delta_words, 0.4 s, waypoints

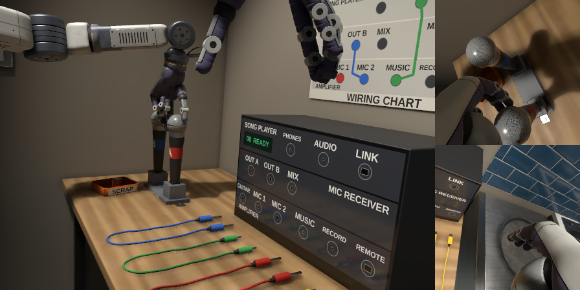R 45 -16 386, 0 100 0, 100 0 4, 96, tips 15 -12 123, 21 106 124, 4 106 125, -13 107 122, -28 104 102. L -100 118 983, 24 89 -40, 56 -46 -69, 55, tips 16 -12 124, 24 -82 125, 6 -82 125, -10 -40 66, -21 -39 59. Camera 334, 1 17 98, 100 -6 0

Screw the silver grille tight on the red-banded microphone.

R right 0 tipaway 0 L right 0 ccw 24 close 20t499495500i500505500m500506500r500500499l501500500
